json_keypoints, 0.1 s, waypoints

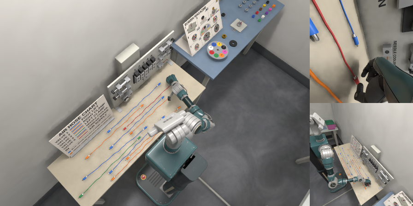R 419 -543 18, 2 -62 -78, 100 3 0, 8, tips 17 30 106, 18 63 107, 6 43 74, -10 40 66, -21 39 59. Base. Camera -30 269 1702, 23 -31 -92, -73 -68 4
{"arm": {"points": [416.5, -468.7, 112.0, 405.2, -543.8, 18.1, 432.9, -542.9, 18.1], "thumb": [17.4, 30.4, 106.2], "index": [17.8, 63.0, 107.4], "middle": [6.2, 43.3, 73.7], "ring": [-10.0, 40.1, 65.6], "little": [-21.4, 39.3, 59.2]}, "base": [0.0, 0.0, 0.000]}

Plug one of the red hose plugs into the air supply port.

{"arm": {"points": [419.2, -471.1, 95.8, 405.1, -547.5, 3.2, 434.2, -547.5, 3.3], "thumb": [17.6, 29.3, 106.7], "index": [17.1, 64.2, 107.8], "middle": [6.0, 43.6, 73.7], "ring": [-10.1, 40.0, 65.5], "little": [-21.1, 39.3, 59.1]}, "base": [-0.2, 0.0, 0.000]}
